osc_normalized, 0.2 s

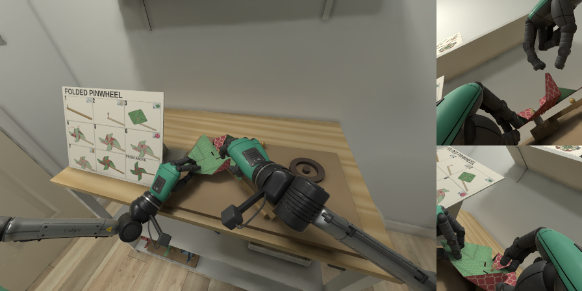R 499 110 121, 47 42 -78, 58 51 63, 22, tips 15 28 125, 24 65 126, 6 65 125, -10 41 66, -21 39 59. L 504 222 61, 85 -34 -40, -38 14 -92, 0, tips 15 -38 124, 24 -51 126, 6 -52 125, -10 -43 56, -22 -42 51. Base. Head 17 26. Camera 198 27 439, 72 26 -64, 28 -96 -7

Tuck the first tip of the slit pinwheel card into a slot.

[-0.016, -0.005, 0.004, 0.019, -0.028, 0.001, 0.54, 0.000, 0.000, 0.000, 0.000, 0.000, 0.000, 0.000, 0.000, 0.000, 0.000, 0.000, 0.000, 0.000, 0.000, 0.000, 0.000, 0.000, 0.000, 0.000, 0.000, 0.000, 1.00, 0.000, 0.000, 0.000, 0.000, 0.000, 0.000, 0.000, 0.000, 0.000, 0.000, 0.000, 0.000, 0.000, 0.000, 0.000, 0.000, 0.000, 0.000, 0.000, 0.000]
